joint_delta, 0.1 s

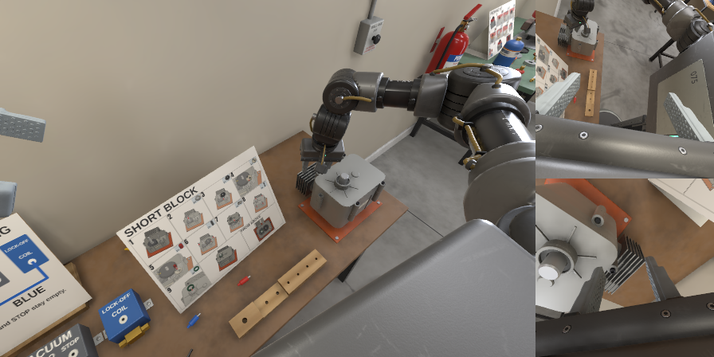R joints 75 55 -90 97 -73 -18 158, 526 -414 207, 17 -5 -98, 47 88 4, 53. L joints 96 39 -38 132 -65 34 -47, 332 68 665, -13 -81 -56, -96 -2 26, 110. Torso joints 913. Base. Camera 118 -36 805, 57 -30 -77, -47 -88 0

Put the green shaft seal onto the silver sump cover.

R495500472643518390415500 L499501499498499500497500
